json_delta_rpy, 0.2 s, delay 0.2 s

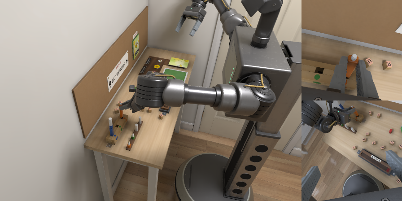R 363 -148 422, 35 55 -76, 63 -74 -25, 110. L 611 131 121, 80 -8 -60, -10 -99 0, 16. Base. Camera 333 948 923, 12 -74 -66, -98 -19 3

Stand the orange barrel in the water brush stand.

{"left": {"position": {"x": 0.2, "y": -0.3, "z": -5.5}, "rotation": {"roll": -0.4, "pitch": 0.5, "yaw": 0.0}, "grip": 0.09}}
